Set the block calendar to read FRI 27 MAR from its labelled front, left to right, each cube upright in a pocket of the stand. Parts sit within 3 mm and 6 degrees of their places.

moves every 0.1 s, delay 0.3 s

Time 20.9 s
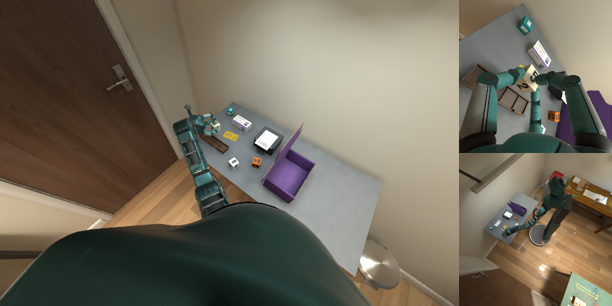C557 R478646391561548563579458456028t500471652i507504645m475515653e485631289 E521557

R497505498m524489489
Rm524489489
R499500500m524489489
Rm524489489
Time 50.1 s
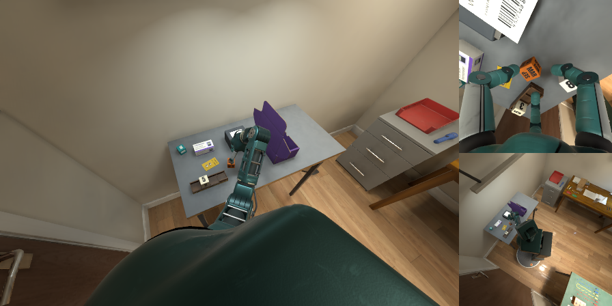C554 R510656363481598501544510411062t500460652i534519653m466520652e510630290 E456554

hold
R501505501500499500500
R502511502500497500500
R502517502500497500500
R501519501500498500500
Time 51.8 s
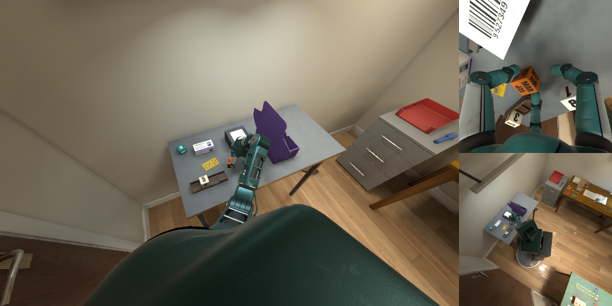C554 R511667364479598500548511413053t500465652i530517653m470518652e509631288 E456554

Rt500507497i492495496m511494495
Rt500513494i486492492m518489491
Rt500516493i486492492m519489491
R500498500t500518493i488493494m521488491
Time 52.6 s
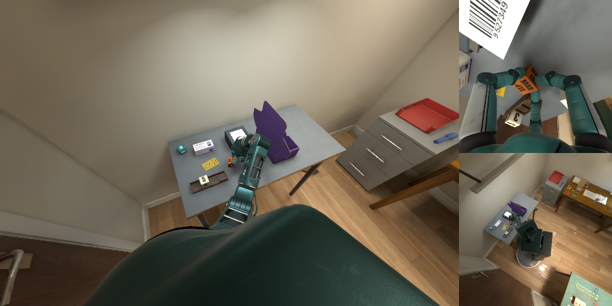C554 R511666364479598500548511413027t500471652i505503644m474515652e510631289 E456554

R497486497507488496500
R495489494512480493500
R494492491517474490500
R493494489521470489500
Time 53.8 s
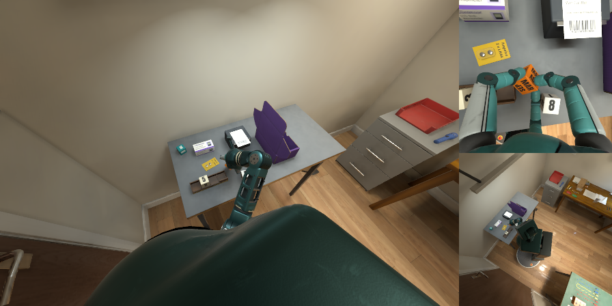C554 R505655355491582557599512498026t500471652i505503644m474515652e504641268 E456554

R487492482528478487500
R486493481527480488500
R486494481527481488500
R486496482525484489500
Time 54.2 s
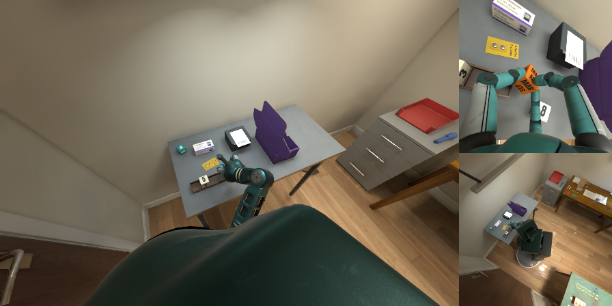C554 R500651348480556580594487532026t500471652i505503644m474515652e499645255 E456554

R488498484521488491500
R490501488515491493500
R493503491510494495500
R496503494506496497500
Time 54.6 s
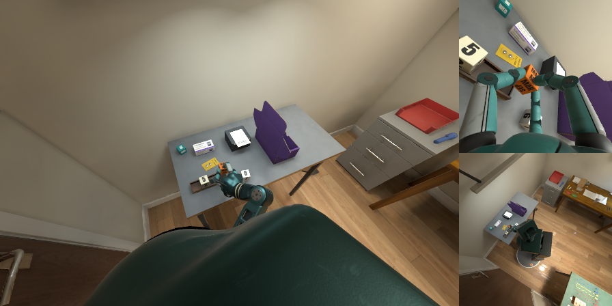C554 R494648341467530590581460543026t500471652i505503644m474515652e494646244 E456554

R498503497504498499500
hold
hold
hold
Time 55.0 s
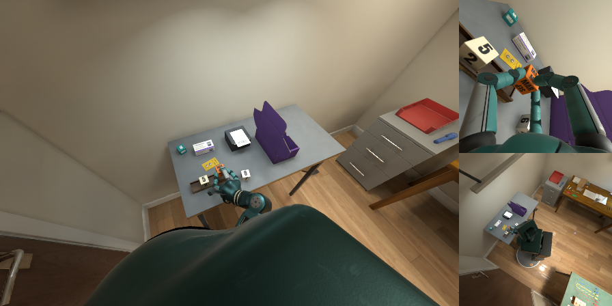C554 R492649338462521590576451543026t500471652i505503644m474515652e491646241 E456554

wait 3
R501504500503502502500
R502509500505503503500
R502515499504503502500
R501517499
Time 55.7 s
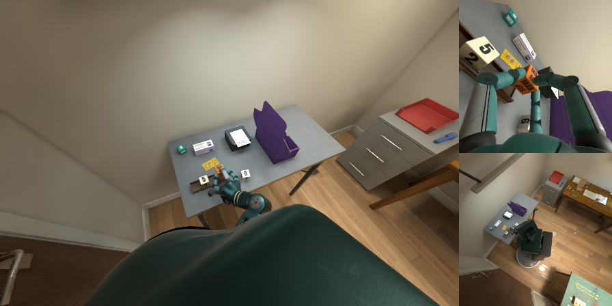C554 R492650338462520590576451543026t500471652i505503644m474515652e491646240 E456554

R500517499
R500514499
R500512500
R500510500
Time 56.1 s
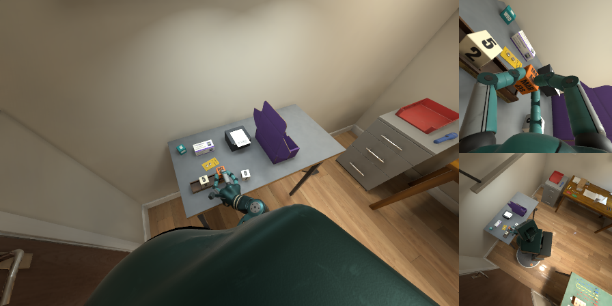C554 R493656338465515592579451538026t500471652i505503644m474515652e489646238 E456554

R500507500
R500506500
R499506501
R499505501t500515495m523487489
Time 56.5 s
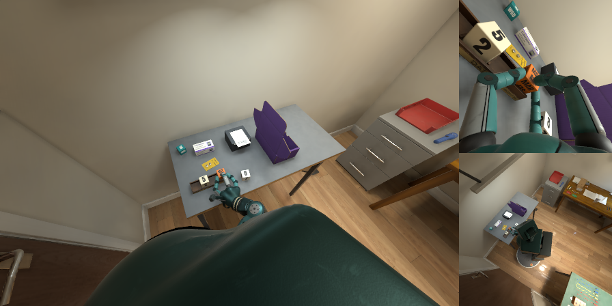C554 R493660338465515592579451538026t500472652i505503644m474515652e489646238 E456554

hold
hold
R499502501
R499500501498500500500
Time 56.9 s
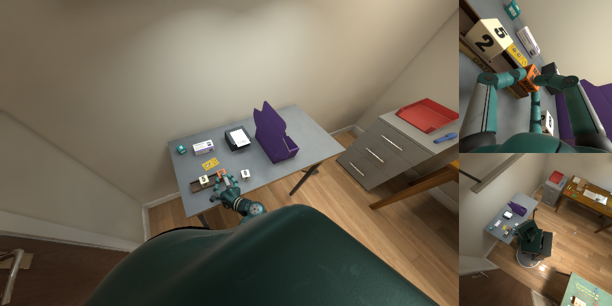C554 R493661338465514592578451538026t500473651i505503644m473515653e488646238 E456554

R498497502493500498500
R498496503488501496500
R498497502491501497500
R499500501
R500503500
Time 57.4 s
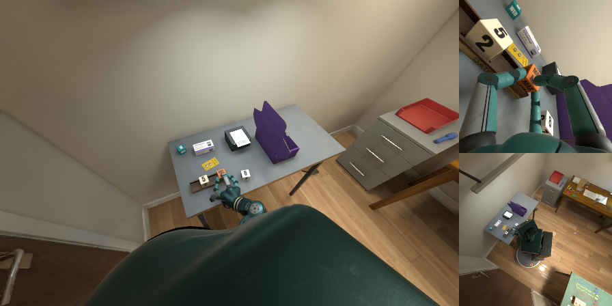C554 R493660338465521591578452541026t500472652i505503644m473515653e490646239 E456554

R500505500m523488489
R499506500m523488489
R499505500m523488489
R499504500m523488489
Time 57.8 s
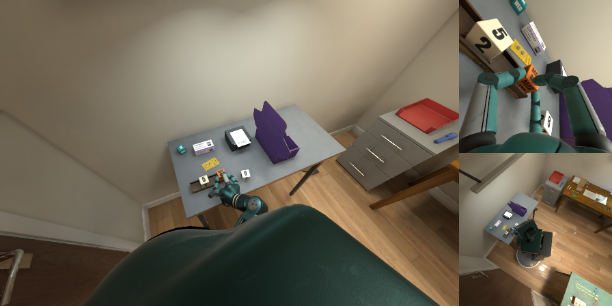C554 R493661338466527590577453543026t500472652i505503644m474515652e490646239 E456554

R500504500m523488489
Rm523488489
Rm523488489
Rm523489489
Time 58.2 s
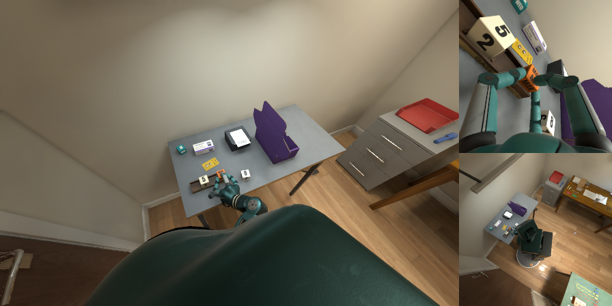C554 R493662338466526590577452542026t500472652i505503644m474515652e490646239 E456554

Rm523489489
Rt500511496m518491493
Rt500504499m506497498
Rt500499500m499500500
Rt500499500i501501500
Rt500499500i502501501m499501500
Rt500498500i503502501m498501500
Rt500495500i509505503m495503500
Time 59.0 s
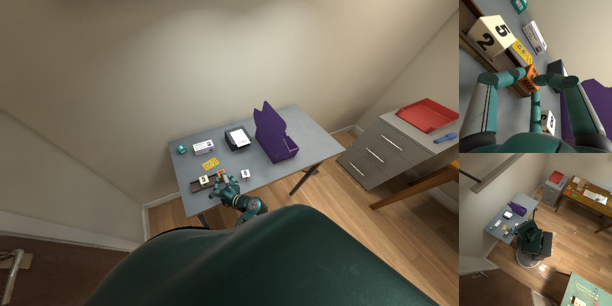C554 R493663338466526590577453543029t500470652i505503644m472516653e490646239 E456554

Rt500488500i521512506m490506500
Rt500491500i522513506m490506500
Rt500496499i518510504m492505499
Rt500501500m499500500
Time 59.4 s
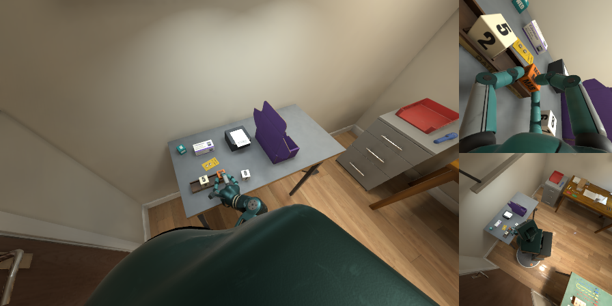C554 R493663338466526590577453543038t500466653i511506646m469518653e490646239 E456554

Ri505503501m504498500
Rm505497500
Ri502501501
hold
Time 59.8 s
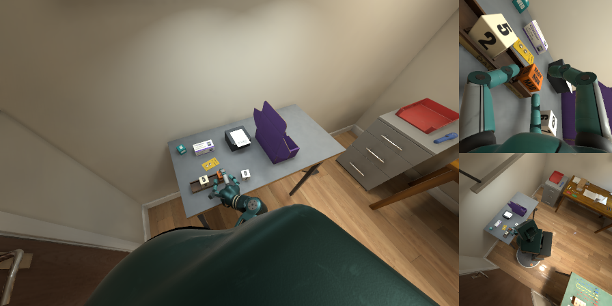C554 R493663338466526590577453543064t500460652i531518651m461522652e490646239 E456554

hold
R500495500
R500489500
R500484500
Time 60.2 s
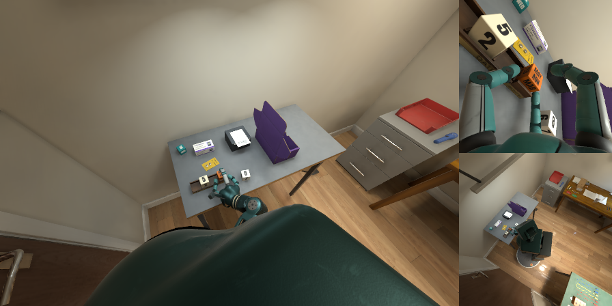C554 R493663338466526590577453543062t500461653i534519652m466520652e490646239 E456554

R500483500499501500500
R503485502496505498500
R508489505493511497500
R514491506490519496500
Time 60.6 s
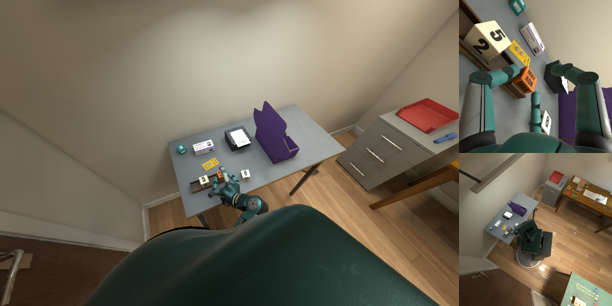C554 R493657338467527590577453543062t500461653i534519652m466520652e490646239 E456554

R517492506488526496500
R519493505489530496500
R520495504490531498500
R520496503492531500500
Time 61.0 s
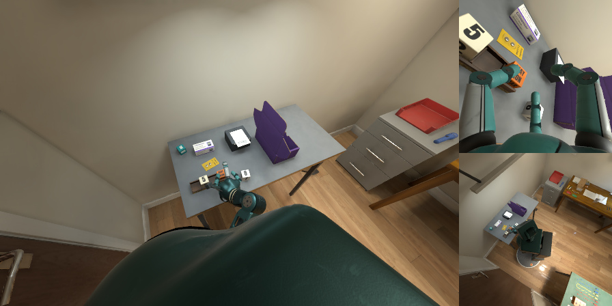C554 R499654340492541591584454529062t500461653i534519652m466520652e490646238 E456554

R519497503494531501500
R516500503495531502500
R514502504495532503500
R513502505496532504500
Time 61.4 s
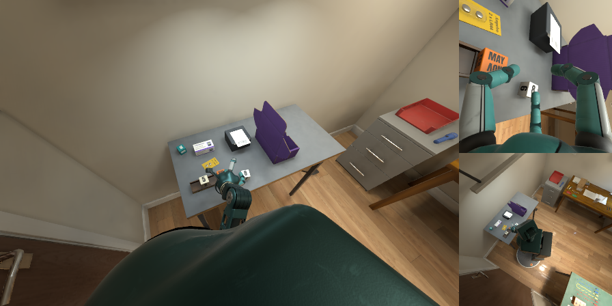C554 R508652342531552580589454495062t500461653i534519652m466520652e492646239 E456554

R512503505496532504500
R510502504497534504500
R507500503498534504500
R505499502499530504500
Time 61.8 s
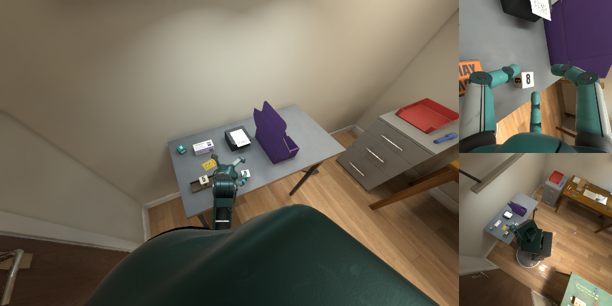C554 R515653343560558555580457458062t500461653i534519652m466520652e493646248 E456554

R503499500500525504500
R502500499501519503500
R501501499501513502500
R501502499501507501500
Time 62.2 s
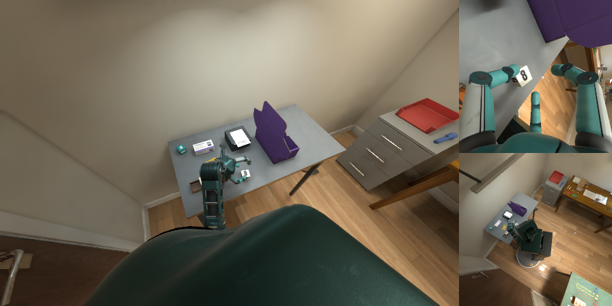C554 R518653343574563523557460428062t500461653i534519652m466520652e491644261 E456554

R500502500501503500500
R499502500500501500500
hold
hold
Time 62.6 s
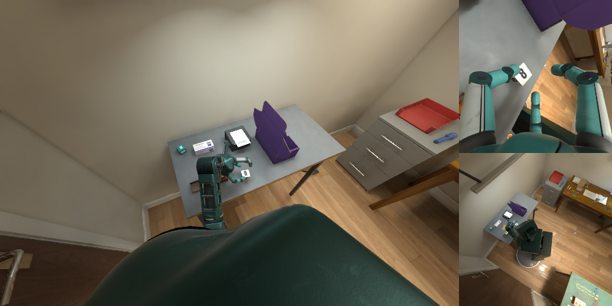C554 R518654343575564515548462421062t500461653i534519652m466520652e490643264 E456554

hold
R503505503
R505511506
R507516506500501500500
R507517504
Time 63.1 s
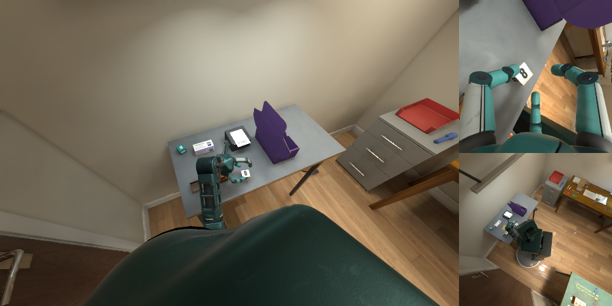C554 R518655343575564514548462421062t500461653i534519652m466520652e490643264 E456554

R507516502
R506514501
R504509501
R503505500
